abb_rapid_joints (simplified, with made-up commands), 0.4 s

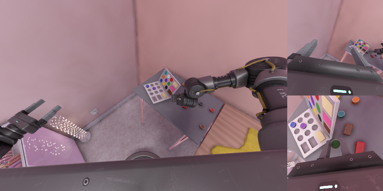R joints 86 38 -118 121 -59 -58 -7, 534 -266 73, 65 -6 -76, -11 -99 -1, 30. L joints -27 30 56 133 -54 9 -115, 391 435 255, 91 -41 -7, -40 -91 9, 110. Torso joints 738. Camera 125 -5 646, 61 -3 -79, -6 -100 0
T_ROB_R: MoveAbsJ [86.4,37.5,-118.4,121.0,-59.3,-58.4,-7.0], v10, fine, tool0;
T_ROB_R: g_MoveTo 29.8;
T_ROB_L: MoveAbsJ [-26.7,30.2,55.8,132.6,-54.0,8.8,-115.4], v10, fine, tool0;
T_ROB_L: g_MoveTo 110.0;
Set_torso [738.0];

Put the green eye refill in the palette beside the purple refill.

T_ROB_R: MoveAbsJ [85.7,24.5,-115.5,108.6,-60.9,-53.5,-6.3], v300, fine, tool0;
T_ROB_R: g_MoveTo 19.8;
T_ROB_L: MoveAbsJ [-26.7,30.1,55.7,132.4,-54.0,8.9,-115.7], v10, fine, tool0;
Set_torso [739.3];
